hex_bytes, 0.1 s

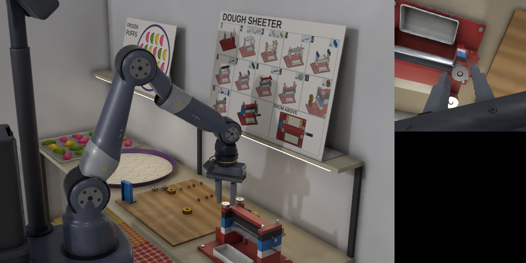R 86 699 1496, 0 100 1, -92 0 38, 33. Base. Camera 1669, 0 31 95, 100 0 0

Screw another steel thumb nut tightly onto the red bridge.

7CA8307F57FD80277CB45800800800
